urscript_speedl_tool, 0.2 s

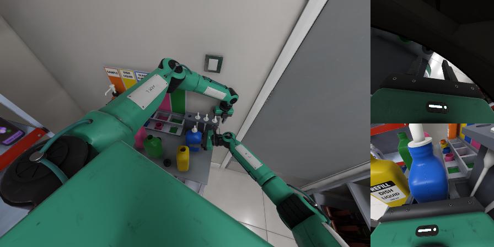R 41 652 420, -93 30 20, 21 1 98, 62. L 220 646 563, -10 99 0, 99 10 3, 54. Base. Camera 738, 0 76 64, 100 0 0

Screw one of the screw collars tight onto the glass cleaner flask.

speedl(in_tool([0.000, 0.000, 0.000, 0.00, 0.00, 0.00]), a=5) # right
rq_move(122) # right
speedl(in_tool([0.025, -0.048, 0.157, 0.00, 0.01, 0.11]), a=5) # left
rq_move(130) # left
set_base([0.000, 0.000, 0.00])
